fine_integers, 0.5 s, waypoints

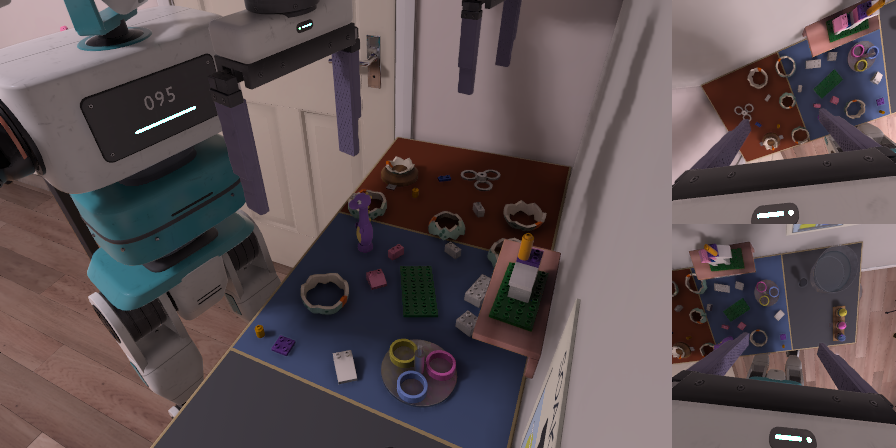R 440 7 1211, 0 0 -100, 0 -100 0, 128. L 411 460 1164, 1 0 -100, 5 -100 0, 128. Base. Camera 762 -262 1472, -56 53 -63, 73 68 -8
44037,682,121117,-31411,7,1,12800,41114,45969,116396,-31362,-723,-121,12800,0,0,0

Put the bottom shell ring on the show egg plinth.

44026,696,121137,-31414,7,-4,12800,36643,53588,112985,-31376,-3773,-436,12800,-19,0,1
